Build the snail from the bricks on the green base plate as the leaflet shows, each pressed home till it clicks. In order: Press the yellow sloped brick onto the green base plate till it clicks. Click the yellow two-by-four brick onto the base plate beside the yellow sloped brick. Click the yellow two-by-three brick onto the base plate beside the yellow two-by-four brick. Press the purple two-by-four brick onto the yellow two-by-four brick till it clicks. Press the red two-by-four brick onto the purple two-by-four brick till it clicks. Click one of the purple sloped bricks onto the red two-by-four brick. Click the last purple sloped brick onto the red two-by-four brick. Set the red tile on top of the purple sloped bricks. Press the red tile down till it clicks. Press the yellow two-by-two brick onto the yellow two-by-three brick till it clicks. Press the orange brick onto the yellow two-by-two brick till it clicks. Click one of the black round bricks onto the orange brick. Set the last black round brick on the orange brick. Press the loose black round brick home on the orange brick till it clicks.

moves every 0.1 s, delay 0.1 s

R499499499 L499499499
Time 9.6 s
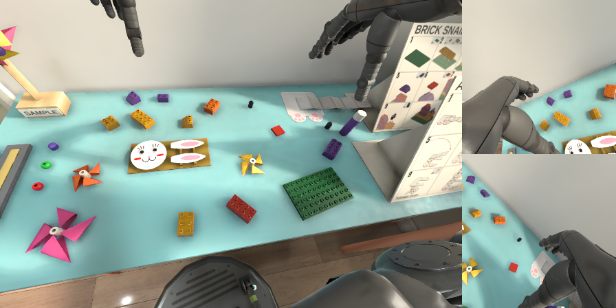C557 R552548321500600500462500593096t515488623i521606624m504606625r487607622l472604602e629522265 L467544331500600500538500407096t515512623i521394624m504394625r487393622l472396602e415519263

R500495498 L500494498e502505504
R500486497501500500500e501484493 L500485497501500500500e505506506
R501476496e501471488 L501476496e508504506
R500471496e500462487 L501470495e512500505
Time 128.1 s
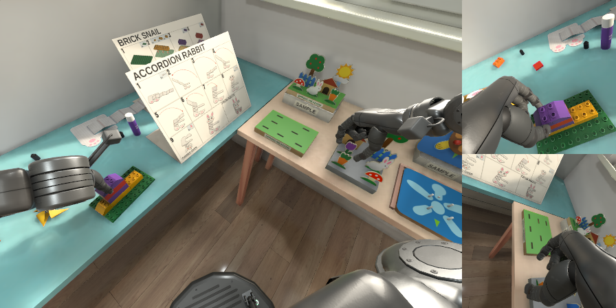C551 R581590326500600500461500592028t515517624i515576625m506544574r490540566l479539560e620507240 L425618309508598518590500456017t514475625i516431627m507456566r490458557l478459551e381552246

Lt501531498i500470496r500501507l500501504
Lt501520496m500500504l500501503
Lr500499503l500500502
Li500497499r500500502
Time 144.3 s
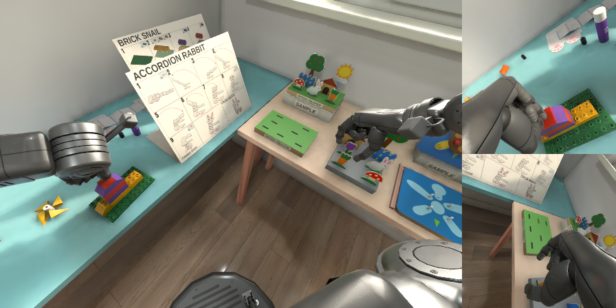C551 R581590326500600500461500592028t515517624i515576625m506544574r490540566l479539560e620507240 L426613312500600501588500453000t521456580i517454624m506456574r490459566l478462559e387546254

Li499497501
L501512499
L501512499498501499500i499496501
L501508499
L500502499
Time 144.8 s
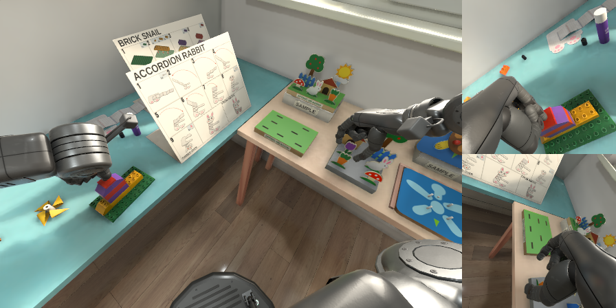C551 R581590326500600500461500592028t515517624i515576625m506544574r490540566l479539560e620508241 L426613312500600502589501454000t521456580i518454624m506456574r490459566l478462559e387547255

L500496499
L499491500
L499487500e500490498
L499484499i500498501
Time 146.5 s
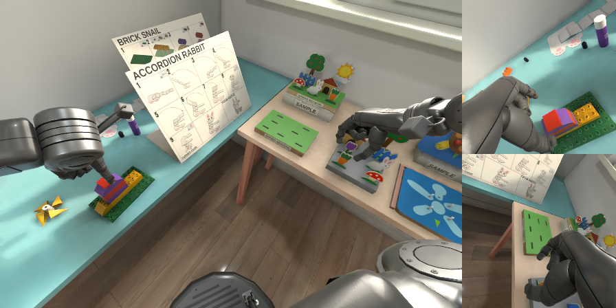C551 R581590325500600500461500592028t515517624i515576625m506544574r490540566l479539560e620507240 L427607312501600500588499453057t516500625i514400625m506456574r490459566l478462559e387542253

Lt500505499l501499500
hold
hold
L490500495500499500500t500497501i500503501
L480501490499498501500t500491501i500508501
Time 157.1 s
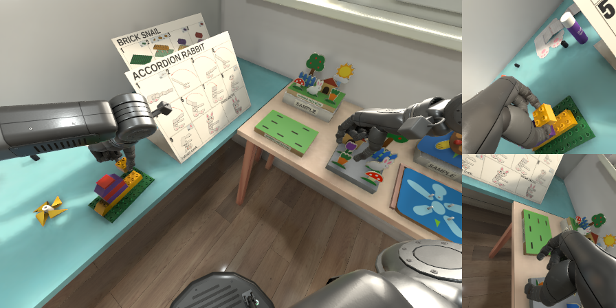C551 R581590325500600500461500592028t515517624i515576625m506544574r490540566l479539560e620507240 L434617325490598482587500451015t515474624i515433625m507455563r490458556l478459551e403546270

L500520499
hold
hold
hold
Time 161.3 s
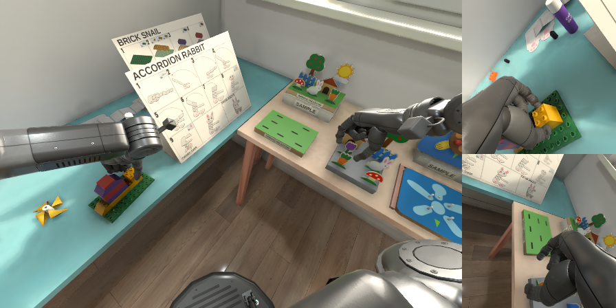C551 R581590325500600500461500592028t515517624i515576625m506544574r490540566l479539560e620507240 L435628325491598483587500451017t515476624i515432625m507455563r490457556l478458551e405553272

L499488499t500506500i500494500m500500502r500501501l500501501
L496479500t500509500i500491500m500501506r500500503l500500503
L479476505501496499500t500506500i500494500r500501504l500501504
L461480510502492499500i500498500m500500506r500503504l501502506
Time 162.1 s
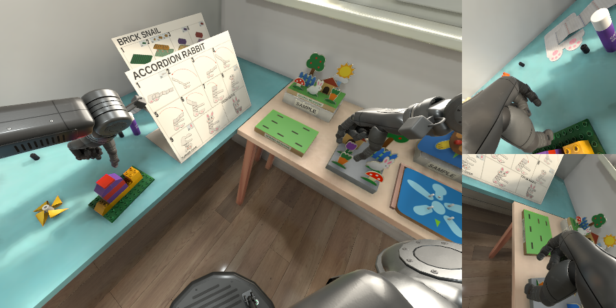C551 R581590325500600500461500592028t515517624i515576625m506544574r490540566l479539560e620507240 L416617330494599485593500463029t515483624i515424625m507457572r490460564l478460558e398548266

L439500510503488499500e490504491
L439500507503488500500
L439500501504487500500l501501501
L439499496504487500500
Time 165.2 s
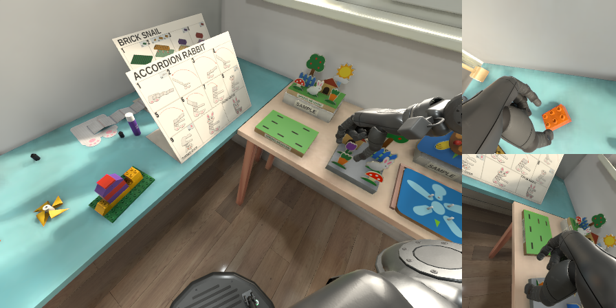C551 R581590326500600500461500592028t515517624i515576625m506544574r490540566l479539560e620507240 L330627316500600500598500520029t515483624i515424625m507456574r490460566l479461560e383560249

L500517501
L500509500
hold
hold
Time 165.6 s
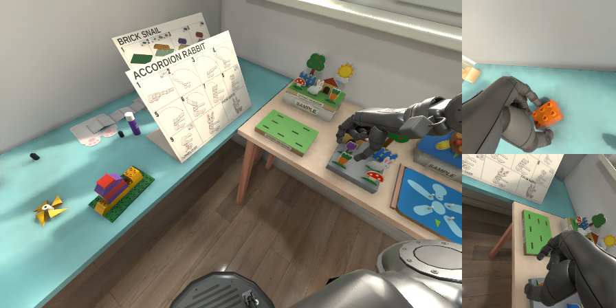C551 R581590325500600500461500592028t515517624i515576625m506544574r490540566l479539560e621507240 L330633316500600500598500518029t515483624i515424625m507456574r490460566l479461560e384563250

hold
L500500499t500497500i500502500
Lt500495500i500504500
Li500504500
Lt500496500i500504500
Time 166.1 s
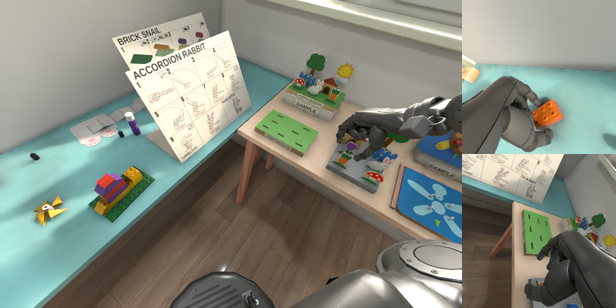C551 R581590325500600500461500592028t515517624i515576625m506544574r490540566l479539560e621507240 L330633316500600500598500518026t515481624i515425625m507456574r490460566l479461560e384563250

Lt500496500i500504500
Li500504500
Lt500496500i500504500
Lt500496500i500504500
Lt499500500i499500500
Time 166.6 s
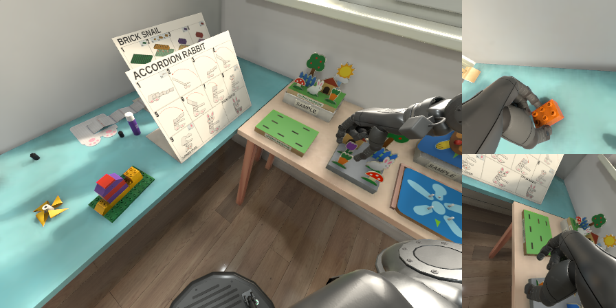C551 R581590325500600500461500592028t515517624i515576625m506544574r490540566l479539560e621507240 L330633316500600500598500518017t515476624i515431626m507456574r490460566l479461560e384563250

Lt500494499i500506499m500500499r500500499l500500499
Lt501488497i502513497m500500497r500500497l500500497
Lt502483495i503517495l501500497
L500497499m500500497r500500497
L500489499t501483496i502517495m500500497r500500497l501499497
L502479500500501500500m500500497
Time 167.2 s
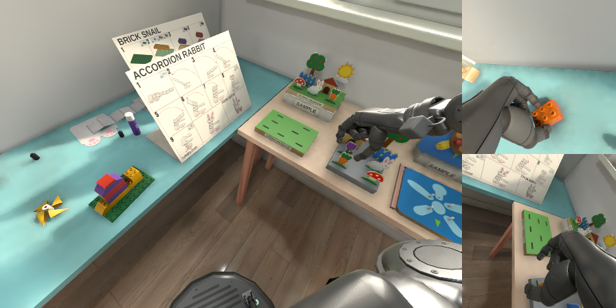C551 R581590325500600500461500592028t515517624i515576625m506544574r490540566l479539560e621507240 L330633316500600500598500518015t515474624i516433625m507456571r490460563l479461557e384563250

L513468501500503500500m500500497r500500497
L527464502500505500500m500500497r500500497l500500498
L540467503500508500500
L549475503500510500500t502483495m500500497r499499498l500500498e493478486
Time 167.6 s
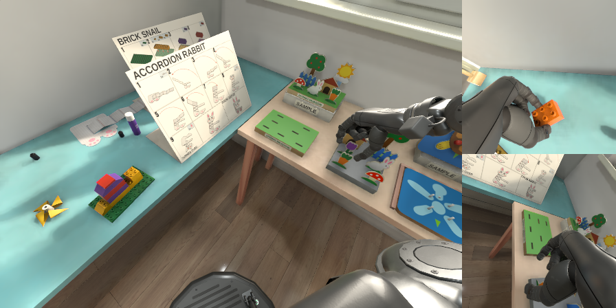C551 R581590325500600500461500592028t515517624i515576625m506544574r490540566l479539560e621507240 L335623317500600500599500514015t515474624i516433625m507456568r491460560l479460554e381557245

L554482504500510500500
L557486504500510500500m500500497r499499498l500499498
L557491505499511499500
L557492505500511499500
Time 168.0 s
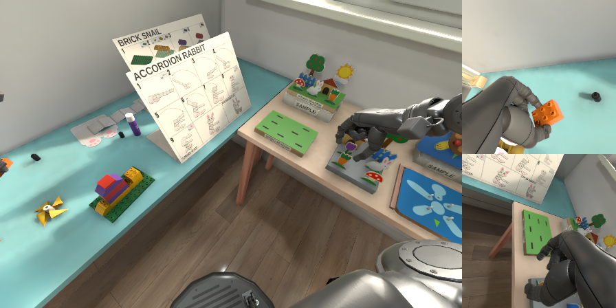C551 R581590326500600500461500592028t515517624i515576625m506544574r490540566l479539560e620507240 L355615319499600501600501501015t515474624i516433625m507456565r490459557l479460552e379550241

L557493505500511499500m500499499r500498499l500499499e504493507
L558493504500511499500e506491510
L558493504499511499500e508492513
L557494504499511500500e509495515
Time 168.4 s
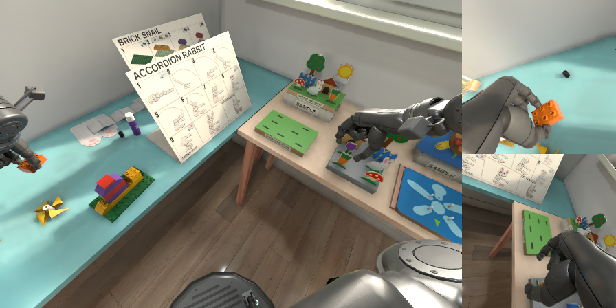C551 R581590325500600500461500592028t515517624i515576625m506544574r490540566l479539560e620507240 L379612321499600501599501485015t515474624i516433625m507455563r490458556l478459551e380547243

L557494505500511500500e511494517
L557494505500511499500
L557494505500511499500
L556497504500511500500
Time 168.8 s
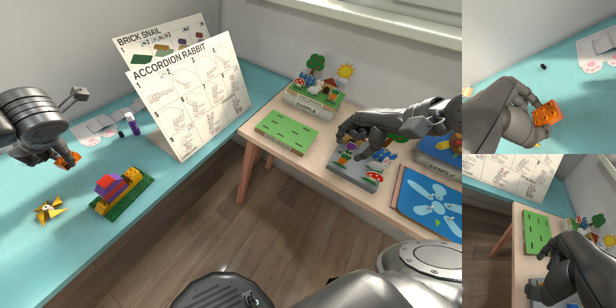C551 R581590325500600500461500592028t515517624i515576625m506544574r490540566l479539560e620507240 L402609323499600501595501470015t515474624i516433625m507455563r490457556l478459551e384545249

L552500504500510500500e518498523
L547502504500509499500e519498522
L539505503500508499500e517500519
L531508502500506499500
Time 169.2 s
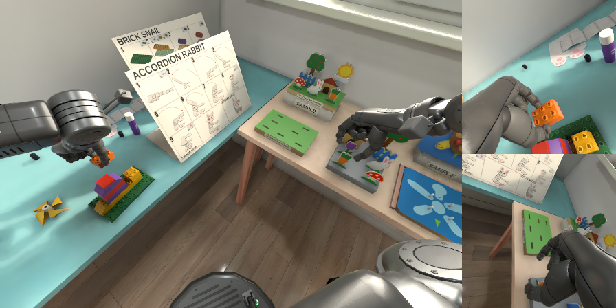C551 R581590325500600500461500592028t515517624i515576625m506544574r490540566l479539560e620507240 L423609324499600500590501457015t515474624i516433625m507455563r490457556l478459551e391544259

L523514501500505500500
L518517501500504500500
L511519500
L505518500
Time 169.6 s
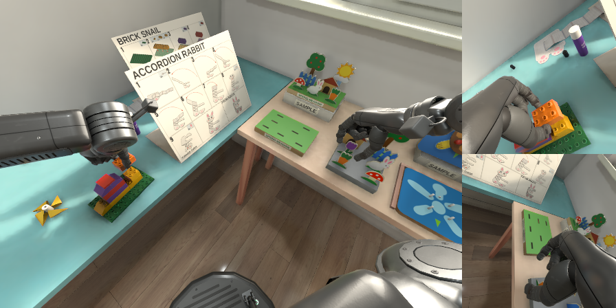C551 R581589325500600500461500592028t515517624i515576625m506544574r490540566l479539560e620507239 L434614325499600500587501450015t515474624i516433625m507455563r490457556l478459551e396547264

L501512499
hold
L499500499
hold
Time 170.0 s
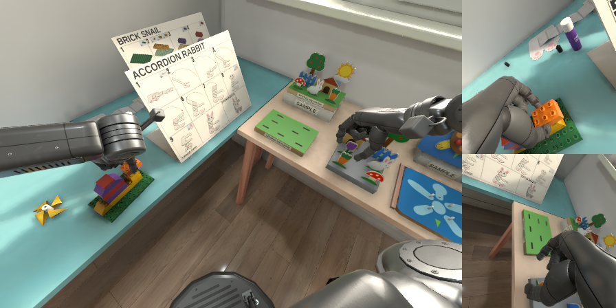C551 R581589325500600500461500592028t515517624i515576625m506544574r490540566l479539560e620507239 L435619325500600500587501450015t515474624i516433625m507455563r490457556l478459551e397550265

hold
hold
hold
L498499499
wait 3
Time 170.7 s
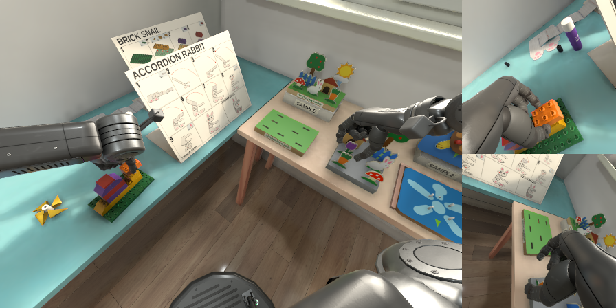C551 R581590325500600500461500592028t515517624i515576625m506544574r490540566l479539560e620507239 L435619325500600500587500450015t515474624i516433625m507455563r490457556l478459551e397550265

L499501499500499500500
L499503499501498500500
L499504498
L499503499
L499502499
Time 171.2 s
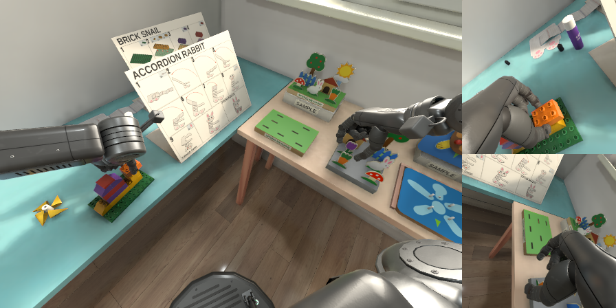C551 R581590325500600500461500592028t515517624i515576625m506544574r490540566l479539560e620507239 L435621325500600501587501451015t515474624i516433625m507455563r490457556l478459551e397551265

L500502500
L500502499
Lt503483496
hold
hold
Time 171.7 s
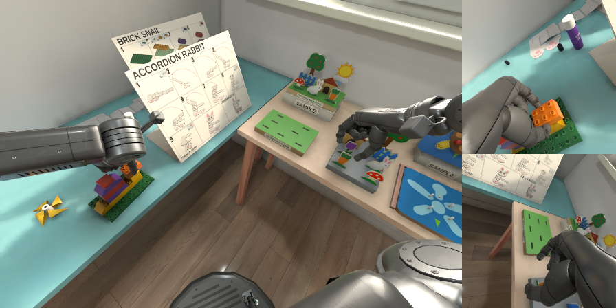C551 R581590325500600500461500592028t515517624i515576625m506544574r490540566l479539560e620507240 L435621325499600501587501451015t515474624i516433625m507455563r490457556l478459551e397551266

L500498499
L500496499
hold
hold
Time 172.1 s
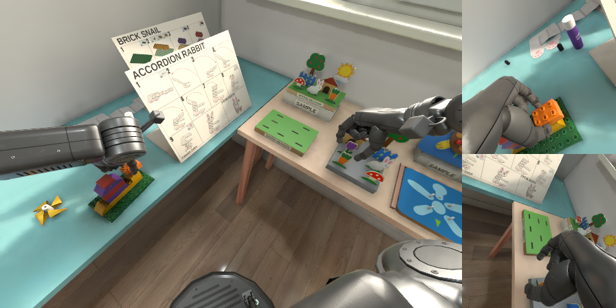C551 R581590325500600500461500592028t515517624i515576625m506544574r490540566l479539560e620507239 L435621325500600501587501451015t516474624i516433625m507455563r490457556l478459551e397551265

L500500499500499500500
L500501499
L500503500e502498501
L499503500
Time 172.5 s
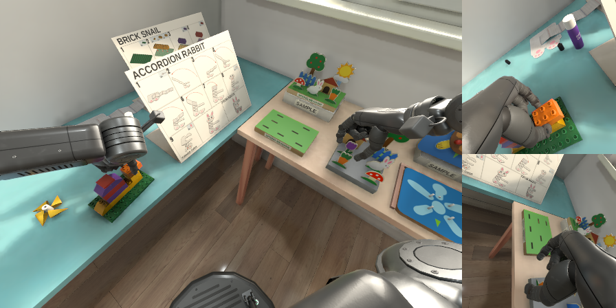C551 R581590325500600500461500592028t515517624i515576625m506544574r490540566l479539560e620507239 L435621325499600501588501452015t516474624i516433625m507455563r490457556l478459551e397551266

hold
hold
hold
L500503499t502479493i503521493
L500506499t503467487i505532486m500500501r500500501l500500501
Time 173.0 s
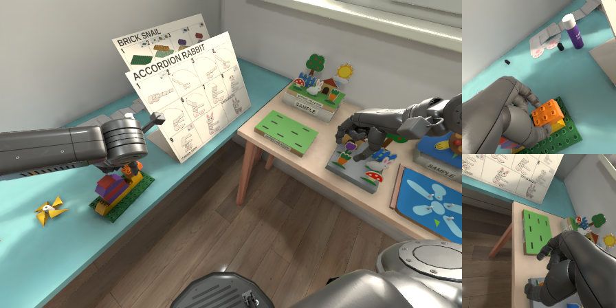C551 R581590326500600500461500592028t515517624i515576625m506544574r490540566l479539560e620507240 L435622326499600501588501452015t516474624i516433625m507455563r490457556l478459551e398551266

L500508499t504462483i506537482
L500510498t504462483i506538482r500499500
L500511498t505462483m500500499
L500512498l501500499
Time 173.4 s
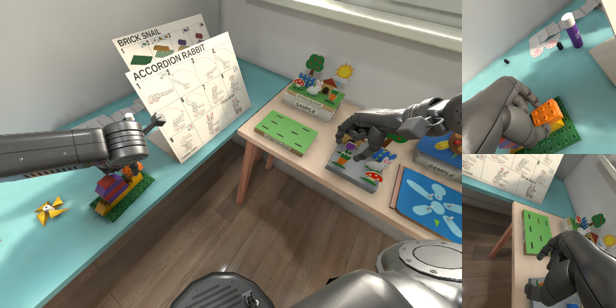C551 R581590326500600500461500592028t515517624i515576625m506544574r490540566l479539560e620507240 L435623326499600502588502452014t515473624i515433625m507455564r490457557l478458552e398552267

hold
L500512498
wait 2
L499507499
L499502499
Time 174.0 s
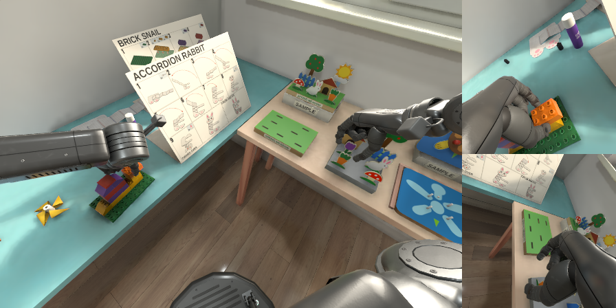C551 R581590326500600500461500592028t515517624i515576625m506544574r490540566l479539560e620507241 L435623326499600502588502452013t516472624i515433625m507455562r490457556l478459551e397552267

L499501499
L499501499
hold
hold
